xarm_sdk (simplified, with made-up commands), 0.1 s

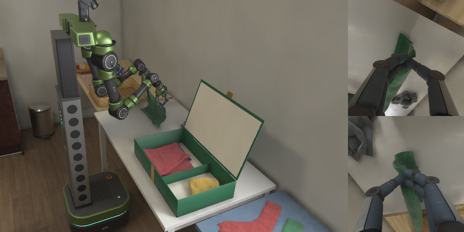R 525 -84 181, 2 0 -100, -99 15 -2, 0, tips 0 -11 143, 12 2 145, -12 3 145. L 525 206 193, 1 0 -100, 95 30 1, 0, tips 0 10 144, 12 -3 147, -12 -3 146. Base. Camera -358 -1929 1185, 42 78 -47, 89 -45 5
right.set_servo_cartesian([524.5, -83.9, 181.2, -178.9, 0.4, -98.8])
right.set_gripper_position(0)
right.move_thumb(0.0, -11.2, 143.5)
right.move_index(11.5, 2.2, 145.5)
right.move_middle(-11.5, 2.6, 145.3)
left.set_servo_cartesian([524.7, 205.8, 192.8, 179.7, 0.3, 107.6])
left.set_gripper_position(0)
left.move_thumb(0.0, 9.6, 144.1)
left.move_index(11.5, -3.1, 146.7)
left.move_middle(-11.5, -3.1, 146.0)
base.move(0.0, 0.0, 0.0)

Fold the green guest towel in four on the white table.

right.set_servo_cartesian([545.9, -84.7, 162.8, -179.4, 0.3, -98.9])
right.move_thumb(0.0, 14.8, 128.7)
right.move_index(11.5, -18.4, 133.2)
right.move_middle(-11.5, -17.4, 133.6)
left.set_servo_cartesian([546.1, 205.0, 174.9, 180.1, 0.2, 107.6])
left.move_thumb(0.0, -17.8, 127.5)
left.move_index(11.5, 21.3, 132.4)
left.move_middle(-11.5, 18.1, 133.7)
base.move(0.0, -0.2, 0.0)
